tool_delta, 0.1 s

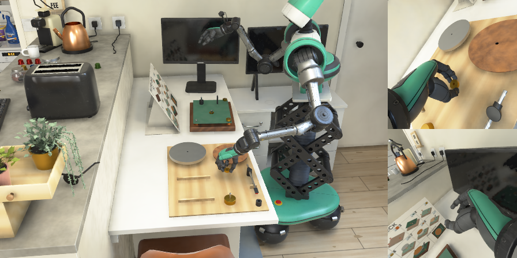R 37 652 2191, -68 64 -36, -47 -1 88, 20, tips 14 23 124, 15 71 126, 7 44 74, -10 40 66, -22 39 59. L 131 985 1371, -1 100 0, 90 1 -44, 19, tips 15 -30 124, 24 -65 125, 6 -65 125, -10 -40 60, -21 -39 54. Base. Camera 1034, -1 49 87, 100 2 0

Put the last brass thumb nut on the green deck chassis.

R500500500500500500501t500500500i500500500m500500500r500500499l500500499 L500500495500500500485t501485496i498509497m500506498r500499498l500499499 B500500500
